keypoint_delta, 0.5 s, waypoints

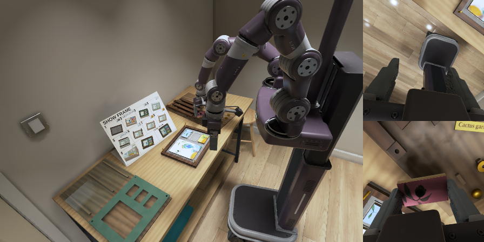R 68 783 1118, 0 100 0, 95 0 31, 74. L 82 550 589, -2 100 0, 18 0 98, 78. Base. Camera 870, -6 60 80, 100 9 0

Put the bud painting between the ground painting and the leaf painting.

R454501373536500461467500536 L500500499500500501500500501 B500500500
